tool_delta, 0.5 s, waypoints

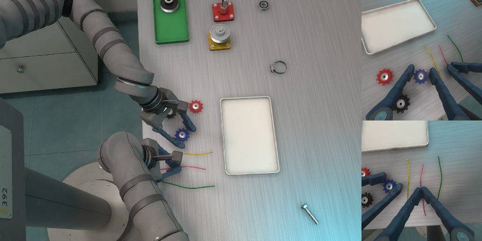R -61 943 187, 42 91 5, 13 0 -99, 0. L -33 939 278, 44 85 -29, -55 0 -84, 43. Camera 959, -4 94 32, 100 5 0

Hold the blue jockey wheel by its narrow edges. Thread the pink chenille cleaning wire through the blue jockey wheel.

R561510448530511460501 L545487436470511442495
